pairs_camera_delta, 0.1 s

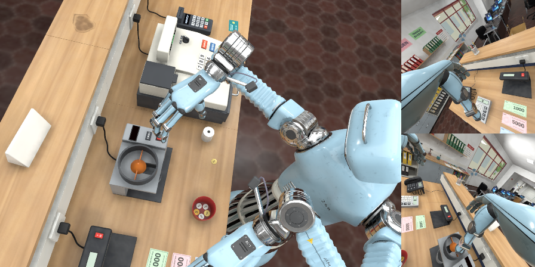R -49 -22 843, -9 55 83, -81 45 -38, 108, tips 16 23 126, 25 155 127, 7 155 127, -11 156 122, -28 156 103. L 17 290 706, -16 43 89, 80 -47 38, 108, tips 16 -23 126, 25 -155 127, 7 -155 127, -11 -156 122, -28 -156 103. Camera 1256, 16 -43 -89

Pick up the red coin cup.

R: position x=+3 y=+41 z=+32 rotation rx=-3.7 ry=+2.1 rz=-1.7 | L: position x=+0 y=+0 z=+0 rotation rx=+0.0 ry=-0.1 rz=+0.0
